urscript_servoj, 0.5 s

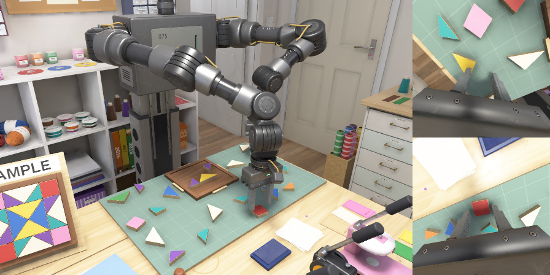R joints 89 -13 -136 39 -56 33 -22, 645 -47 49, 0 0 -100, -11 -99 0, 49. L joints 95 21 -124 120 -59 -12 -37, 411 176 48, 1 0 -100, -65 -76 0, 45. Torso joints 758. Base. Camera 1165 -604 604, -74 52 -42, 58 82 0
servoj([1.5500, -0.2268, -2.3723, 0.6769, -0.9861, 0.5746, -0.3755]) # right
rq_move(142) # right
servoj([1.6534, 0.3752, -2.1665, 2.0911, -1.0322, -0.2058, -0.6481]) # left
rq_move(150) # left
set_torso([0.758])
set_base([0.000, 0.000, 0.0000])

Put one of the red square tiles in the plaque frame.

servoj([1.5035, -0.2457, -2.4079, 0.6200, -0.9609, 0.5878, -0.3792]) # right
set_base([0.000, 0.000, 0.0001])
